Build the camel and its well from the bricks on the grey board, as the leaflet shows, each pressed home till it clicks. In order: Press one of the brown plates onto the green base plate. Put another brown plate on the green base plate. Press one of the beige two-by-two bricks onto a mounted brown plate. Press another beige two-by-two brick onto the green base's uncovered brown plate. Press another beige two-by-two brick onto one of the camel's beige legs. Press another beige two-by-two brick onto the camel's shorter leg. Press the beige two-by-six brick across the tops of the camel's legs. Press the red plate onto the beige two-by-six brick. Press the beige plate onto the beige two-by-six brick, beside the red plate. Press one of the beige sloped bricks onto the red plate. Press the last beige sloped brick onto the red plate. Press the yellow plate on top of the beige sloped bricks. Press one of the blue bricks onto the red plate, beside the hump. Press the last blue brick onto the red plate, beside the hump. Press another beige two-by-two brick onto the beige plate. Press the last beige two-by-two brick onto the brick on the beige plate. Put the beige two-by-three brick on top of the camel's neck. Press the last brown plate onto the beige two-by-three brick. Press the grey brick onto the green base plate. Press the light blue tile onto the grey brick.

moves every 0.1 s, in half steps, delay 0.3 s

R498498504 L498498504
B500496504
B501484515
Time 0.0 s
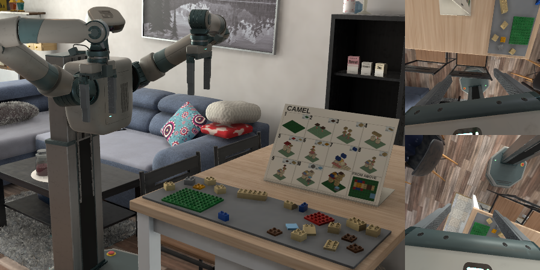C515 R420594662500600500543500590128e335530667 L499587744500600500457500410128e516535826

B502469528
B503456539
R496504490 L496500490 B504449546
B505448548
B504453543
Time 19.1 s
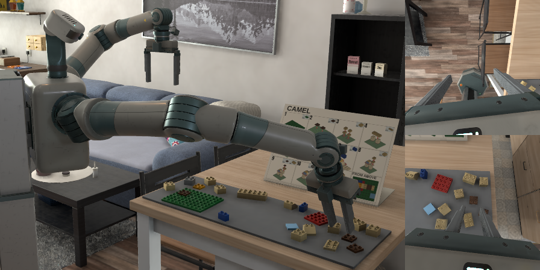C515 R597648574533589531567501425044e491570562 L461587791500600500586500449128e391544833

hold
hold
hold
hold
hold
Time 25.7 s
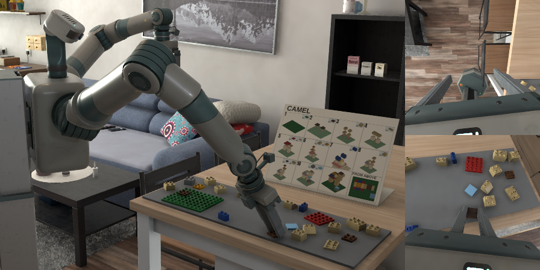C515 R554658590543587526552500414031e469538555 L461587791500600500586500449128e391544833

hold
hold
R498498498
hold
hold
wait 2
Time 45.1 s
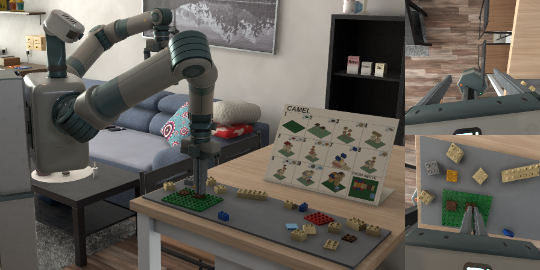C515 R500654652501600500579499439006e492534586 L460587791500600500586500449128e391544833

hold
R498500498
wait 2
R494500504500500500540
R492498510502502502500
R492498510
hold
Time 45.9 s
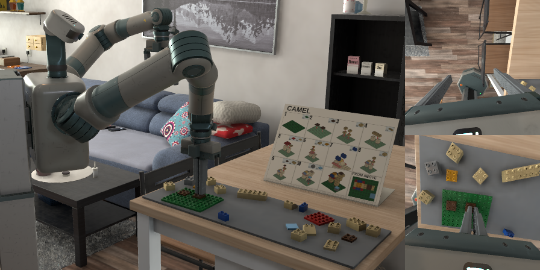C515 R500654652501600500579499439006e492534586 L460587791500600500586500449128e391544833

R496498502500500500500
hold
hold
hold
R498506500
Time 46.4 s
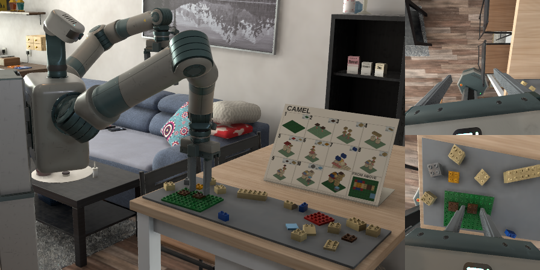C515 R500654654500600500579501438046e492534587 L460587791500600500586500449128e391544833

R498514500
R498516500500498500500
R500514500
hold
hold
hold
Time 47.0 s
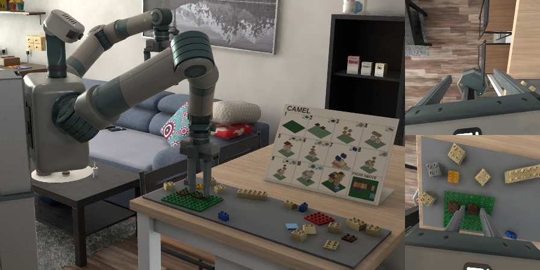C515 R499656654500600500579500439046e493535588 L460587791500600500586500449128e391544833

hold
R498500500500500498460
R498500500500500498460
R498500498500500498460
R498498498500500500490
R498494498500500500490
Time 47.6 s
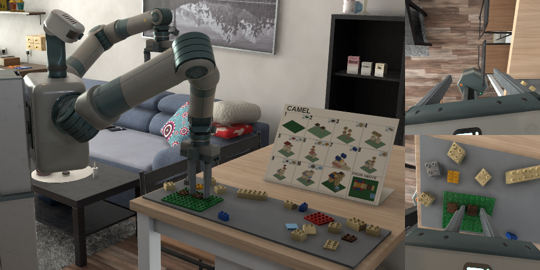C515 R500657654500600500579500439044e494535588 L460587791500600500586500449128e391544833

R498492498500500500490
R498492498
R498494494
hold
hold
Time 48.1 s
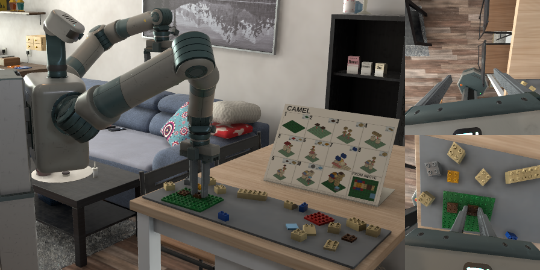C515 R500656654500600500580500439031e493535588 L461587791500600500586500449128e391544833

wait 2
R498500500
R498502500
R498506500
R498508500
R498512498
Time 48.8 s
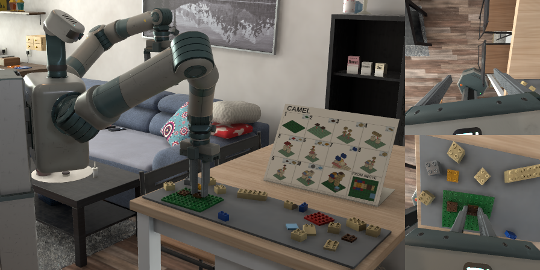C515 R500656653500600500580500439031e493535587 L460587791500600500586500449128e391544833

R498514498
R496518496
R496524494
hold
R496518494
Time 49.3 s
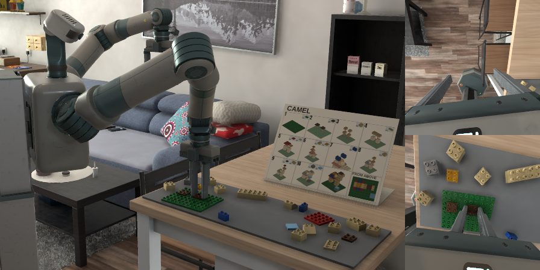C515 R500657653500600500580500439031e494535588 L460587791500600500586500449128e391544833

R496510496
R498502498
R498500498
hold
hold
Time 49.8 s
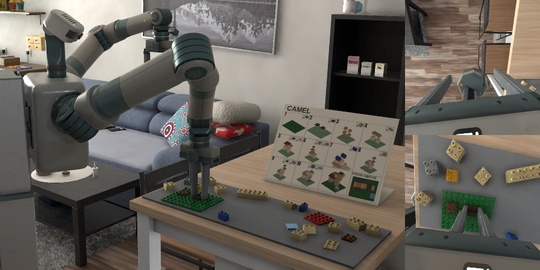C515 R500658653500600501580500440031e494536587 L460587791500600499586500449128e391545833

hold
hold
R498500498498500500515
hold
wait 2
R496490500498506500500
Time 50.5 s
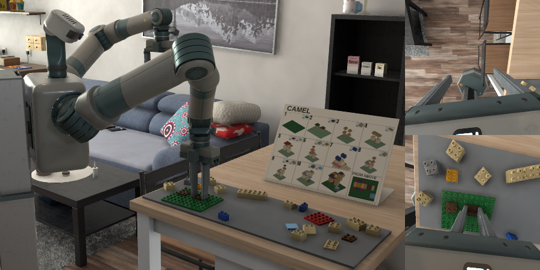C515 R500658653500600500580500439032e494536588 L460587791500600500586500449128e391544833

R496468500496518504500e496490500
R481454513494530506500e500492504
R458452534492536508500e511500521
R431466559492538508500e526502555
R415486576492540510500e540510584
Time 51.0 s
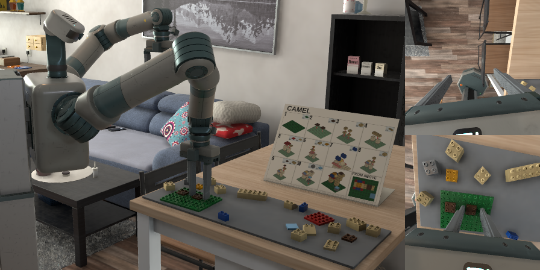C515 R499656653499600499578500437046e494535588 L461587791500600500586500449128e391544833

R406500586494540510500e544512600
R404512586493540512500e547528604
R412514578495538512500e544536590
R425512565495540512500e537538574
R446508546498534510500e526532549
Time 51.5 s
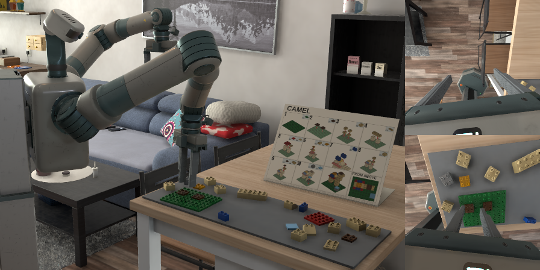C515 R487650665493600494558499418046e498535599 L460587791500600500586500449128e391544833

R469504525
hold
hold
hold
hold
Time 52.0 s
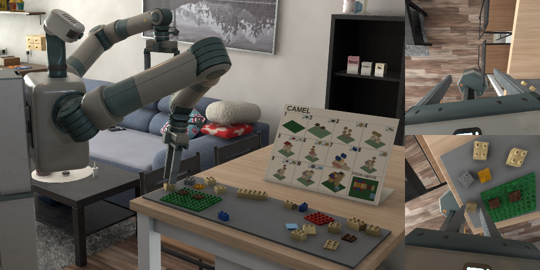C515 R474653677485599493536499407046e505540614 L460587791500600500586500449128e391544833

hold
hold
R498512500
R498526500e516528505
R498532500e518536509
R500528500500502500500e516534505
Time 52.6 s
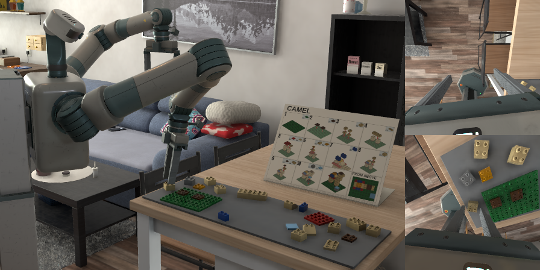C515 R473653678484599494535500406046e505541613 L460587791500600500586500449128e390544833

R500518500
hold
hold
hold
R498498498500500500460
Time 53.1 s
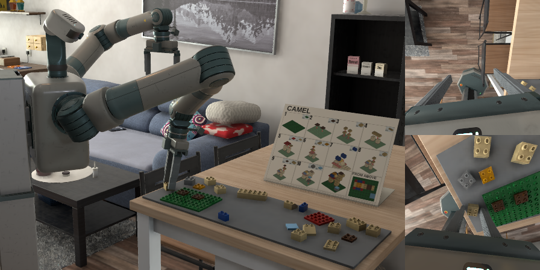C515 R473658678484598494534500406046e507546615 L461587791500600500586500449128e391544833

R498498498500500500460
R498498498500500500463
hold
R498496498500496500500
R500484496500484500500
R504468490500468500500
R521460473500458500500
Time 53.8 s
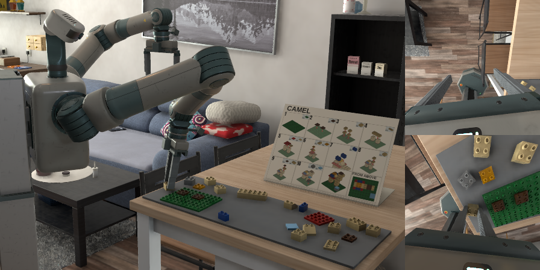C515 R473658678484598494534500406031e508546615 L460587791500600500586500449128e390544833

R536462454500452500500
R551474438500450500500e489510423
R555488430500450500500e489518421
R553496436500450500500e491520434
R544500448498454500500e494518454
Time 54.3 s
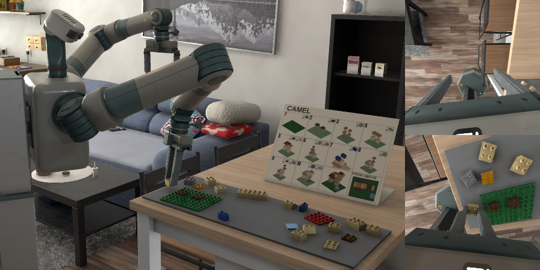C515 R476653675485598491553500415031e506543610 L460587791500600499586500449128e391544833

R527504467498466498500
R513510485
hold
hold
hold
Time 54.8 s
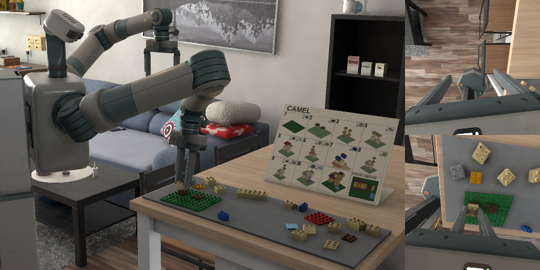C515 R486652664488598487576501435031e504547597 L461587791500600500586500449128e391544833

hold
R492502500
R490504502
R490506502
R494508502
R496510500
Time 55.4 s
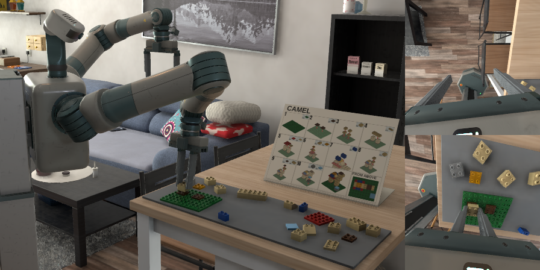C515 R486653663490598486580500439031e504547598 L460587791500600500586500449128e391544833

R498514500
R498518496
R498522494
R498518494
hold
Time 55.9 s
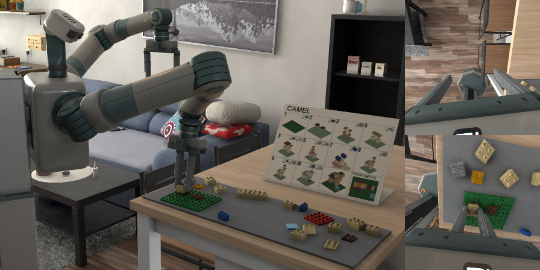C515 R485654663490598486580499439031e505548599 L460587791500600500586500449128e391544833

R498510496
R498502498
R498500498
hold
hold
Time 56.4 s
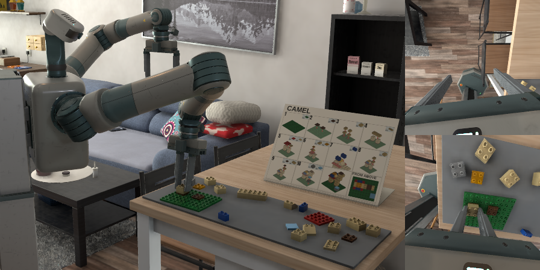C515 R485655663490598486580500440031e505548599 L460587791500600499586500449128e391544833

hold
hold
R498500498500500500516
hold
hold
hold
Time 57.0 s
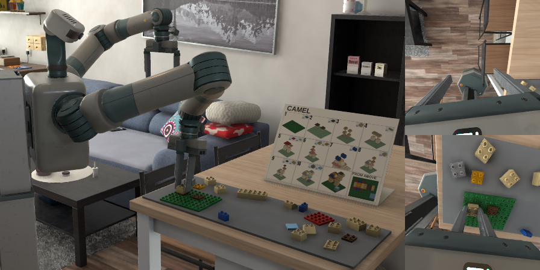C515 R485655663490598486580500440031e505548599 L460587791500600500586500449128e391544833

R506490510502508498500
R521478527506520496500
R542472554510532492500e499492512
R564478583510540490500e510498536
R582490604511542488500
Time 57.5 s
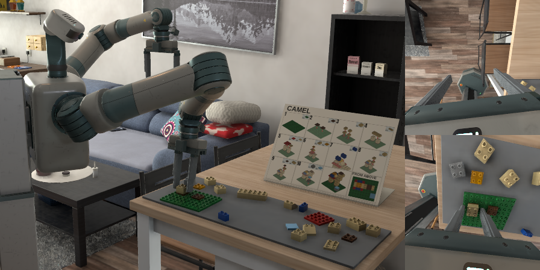C515 R486655664490599487578500438047e505548599 L460587791500600500586500449128e391544833

R591500614511542488500
R585504608511542486500
R572506589511542486500e515510565
R549504562509534488500e514518541
R527502533e509516520
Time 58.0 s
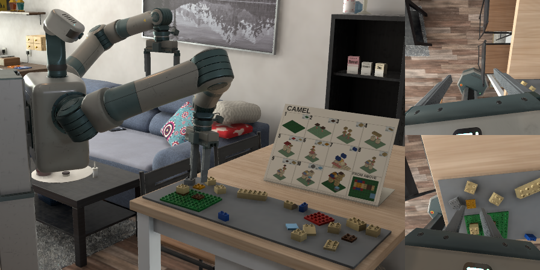C515 R501652682494600496558500419047e506546607 L461587791500600500586500449128e391544833

R509500512502510494500e506510508
hold
hold
hold
R500514498
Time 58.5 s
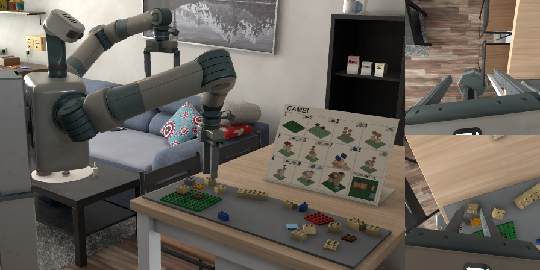C515 R509653692500600500542500409047e509548615 L460587791500600500586500449128e390544833

R500526498e510524504
R500534498e512528507
R498530498e512528505
hold
hold
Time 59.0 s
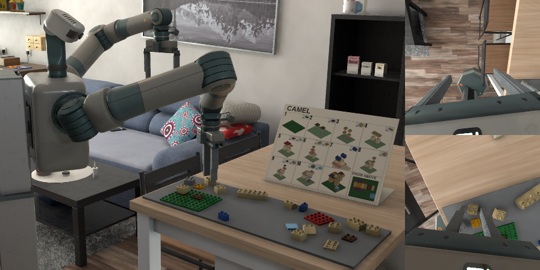C515 R509655692500600500542500409047e509549616 L460587791500600500586500449128e390544833

hold
R498500500
hold
hold
R498498498500500500460
R498498498500500500460
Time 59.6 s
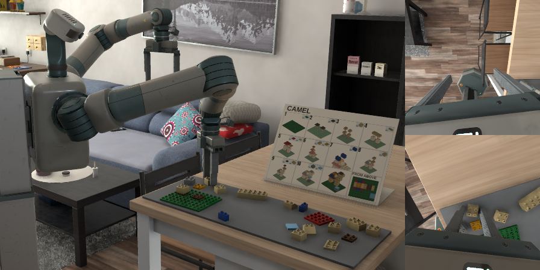C515 R509659692500600500542500409047e510552616 L460587791500600500586500449128e390544833

R498498498500500500460
hold
R498488494502494500500
R497470488500484500500
R490458464500474500500
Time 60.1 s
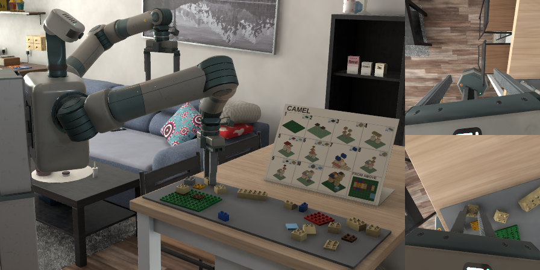C515 R509659692500600500542500409031e511552616 L460587791500600500586500449128e390544833

R479460431500468500500
R470470399500466500500e475500393
R465484376500466500500e465496380
R464492368500466502500e455492378
R464496370498466502500e451492382
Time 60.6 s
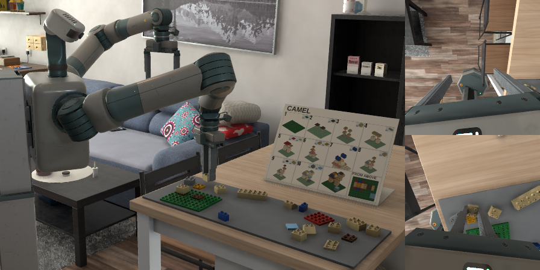C515 R507653685500600500555500416031e508550610 L460587791500600499586500449128e390544833

R465498384498466502500e450490398
R470500405498466500500e456494416
R479502433498472500500e468498443
R488508461e485504471
R495510484
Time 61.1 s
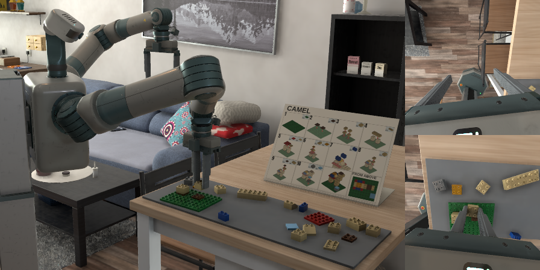C515 R500652660500600501573501432031e499549585 L460587791500600500586500449128e390544833

hold
hold
hold
hold
hold
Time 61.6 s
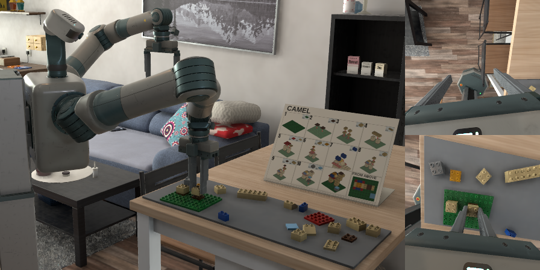C515 R499653654500600500580500440031e495549577 L461587791500600500586500449128e391544833

R498500500
R498504502
R498506502
R498508500
R498510500
R498514498
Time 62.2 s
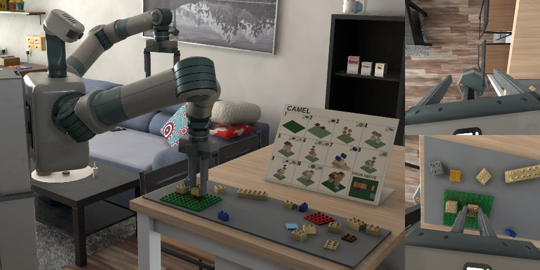C515 R498654654500600500580500440031e495549577 L460587791500600500586500449128e391544833

R498518496
R496522494
R496520494
R496516494
R498510496
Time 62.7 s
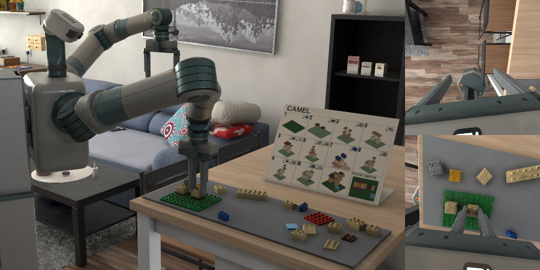C515 R498656654500600500580500440031e496549578 L460587791500600500586500449128e391544833

R498502498
R498500498
hold
hold
hold
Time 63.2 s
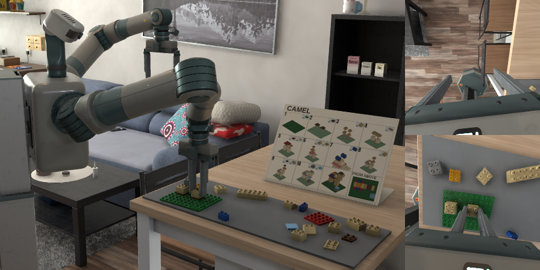C515 R498656654500600500580500440031e496550578 L460587791500600499586500449128e391544833

hold
R498498498500500500516
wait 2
R498498500
R498488500500508500500
R498472500500520500500
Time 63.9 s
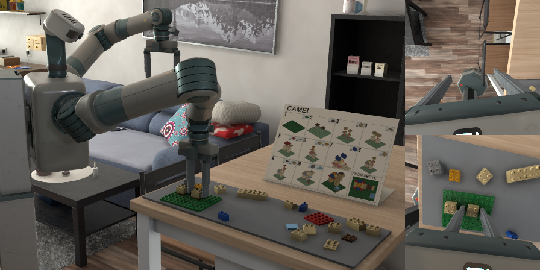C515 R498656654500600500580500440047e496549578 L460587791500600500586500449128e391544833

R506454506500532500500
R515440517500540500500
R534450536500542500500e505472532
R554478552500542500500
R567510565500542500500
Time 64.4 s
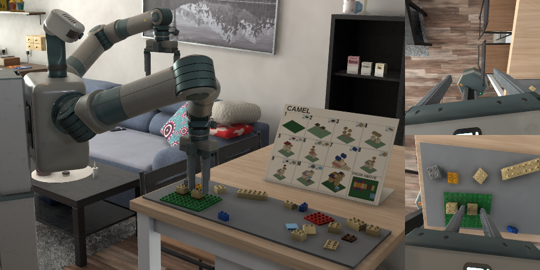C515 R499652654500600500574500433047e495548577 L461587791500600500586500449128e391544833

R571528569500542500500
R565532563500542498500
R554528550500542498500
R536520536502534498500
R519510519502522498500e515512525
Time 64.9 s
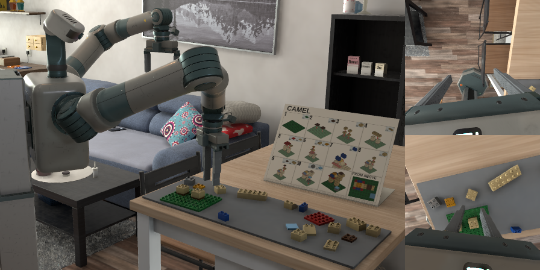C515 R511650665499600500548500412047e499543589 L461587791500600500586500449128e391544833

hold
hold
hold
hold
R498512500
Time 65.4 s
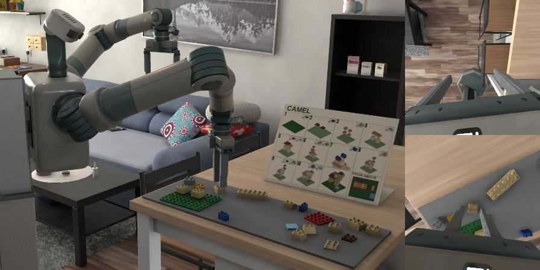C515 R517653671500600500531500405047e503545598 L460587791500600500586500449128e390544833

R498526500
R498534498
R498530498
R498518498
hold
hold
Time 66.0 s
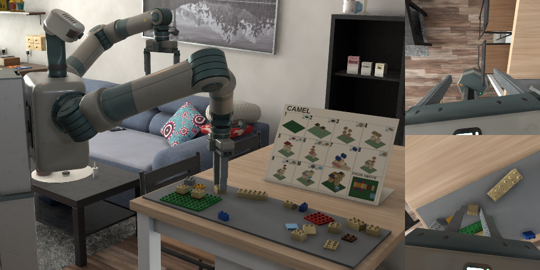C515 R517656671500600500531500405047e504546598 L460587791500600500586500449128e390544833

hold
R498498500500500500460
R500498500500500500460
R500498500500500500460
hold
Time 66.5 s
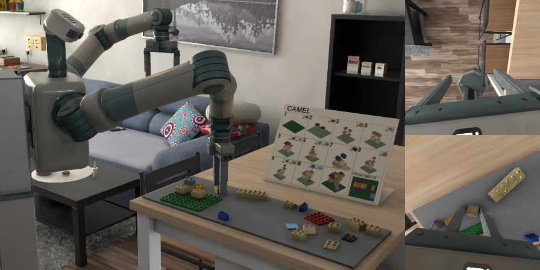C515 R517659671500600500531500405047e505547599 L460587791500600500586500449128e390544833

R498496498500498500500
R494480498500486500500
R486460495500474500500
R464444490500464500500
R439438485500460500500e475474469
R411450476500458500500e476478465
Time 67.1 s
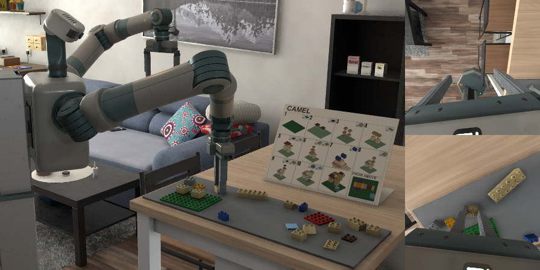C515 R517658671500600500533500406030e504547599 L461587791500600500586500449128e390544833

R393466473500458500500e477482467
R387482471498456502500e485488473
R389492471498456502500
R405496476498458502500
R423500481500460502500
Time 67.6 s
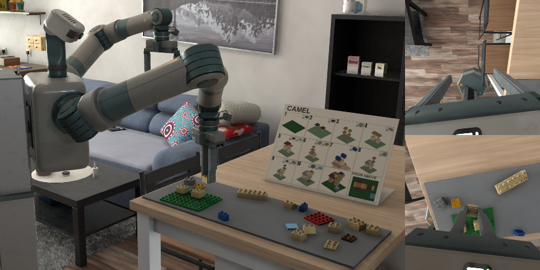C515 R505648668501600501557500418030e499542592 L460587791500600500586500449128e390544833

R450504488500472502500
R474510493
R490508496500494500500
hold
hold
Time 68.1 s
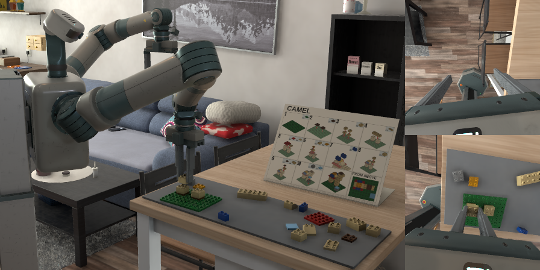C515 R488647664500600500577500436030e497540590 L460587791500600500586500449128e391544833

hold
hold
R498500500
hold
R498502500
R498504498500502500500
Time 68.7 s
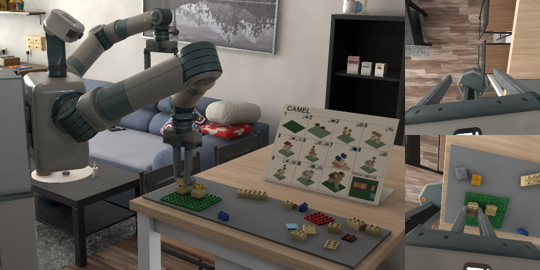C515 R486649663500600500580500440030e498541590 L460587791500600500586500449128e391544833

R498508498
R498510498
R498514500
R498516498
R498520496
